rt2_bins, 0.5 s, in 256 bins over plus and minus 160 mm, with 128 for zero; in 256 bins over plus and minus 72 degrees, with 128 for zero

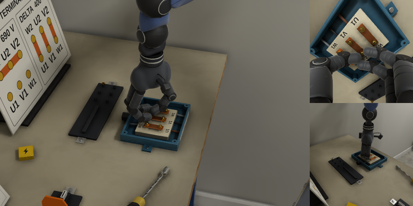R 692 -177 833, 4 -2 -100, 40 92 0, 0, tips 0 -11 160, 15 13 162, -15 1 156. Base. Camera -25 680 1718, 50 -62 -60, -77 -64 2

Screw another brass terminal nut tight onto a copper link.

0 125 125 128 127 128 53 255 128 128 128 128 128 128 128 128 128 128 128 128
